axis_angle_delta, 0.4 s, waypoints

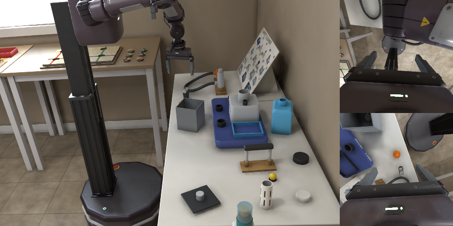R 404 -29 200, 0 0 -100, -93 36 0, 110. L 306 -30 497, 0 0 -100, 0 -100 0, 110. Base. Camera 467 -1645 872, -7 87 -49, 100 4 -8

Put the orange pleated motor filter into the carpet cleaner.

right position: -0.1 0.0 -0.6; rotation: 0.03 0.50 -0.87 1.0
left position: 0.2 0.7 -0.4; rotation: 0.01 0.02 1.00 2.0
